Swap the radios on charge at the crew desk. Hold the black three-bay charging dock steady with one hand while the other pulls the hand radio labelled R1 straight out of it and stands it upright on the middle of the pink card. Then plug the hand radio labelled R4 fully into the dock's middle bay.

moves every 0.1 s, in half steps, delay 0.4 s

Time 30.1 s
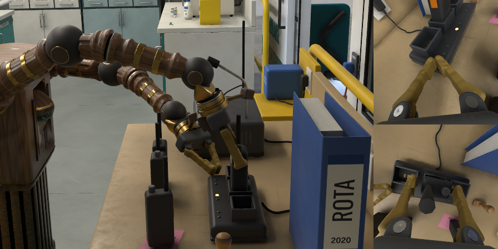C517 R528621577542591500500500400080e427556590 L516643610550549428418499443000e439597706

R431466500 L471438526502498499500e512472534
R409450501 L458406544e521438562
R402432502 L442402565e521424591
R407416502 L431416582500498500540
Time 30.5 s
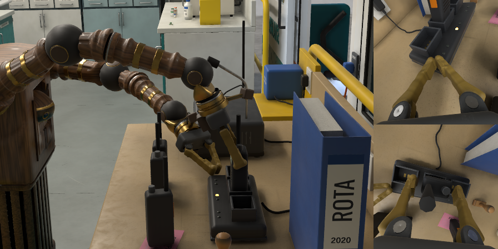C517 R527621577542591500500500400080e425553589 L516642610549550428418499443000e439600708

R420402501 L429424586499498503540
R432394501 L431424582499498503540
R447404500 L443432566501500502540
R462424501 L456446548501502502530
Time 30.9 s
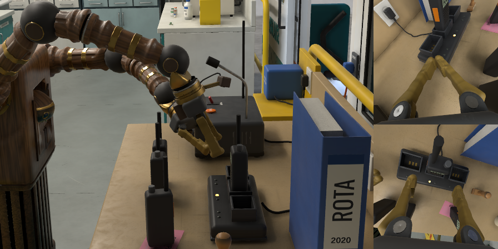C517 R510608577543590500500500400080e411539587 L509626621551549429419500442004e443585723

R476454502 L470468528
R487478501 L480486513
L487498505500500500500
hold
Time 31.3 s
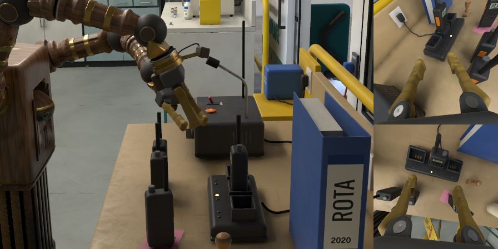C517 R502594577543590500500500400080e400531587 L502615631551549429419500441060e442574739

hold
hold
R496498500
hold
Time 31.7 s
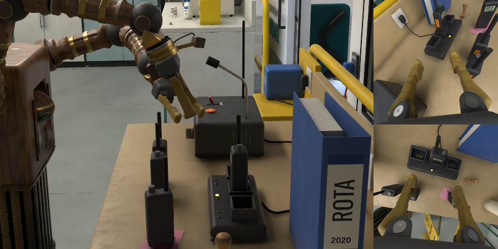C517 R501592577542591500500500400080e399530588 L501613633551549429419500442060e441572741

hold
hold
hold
hold
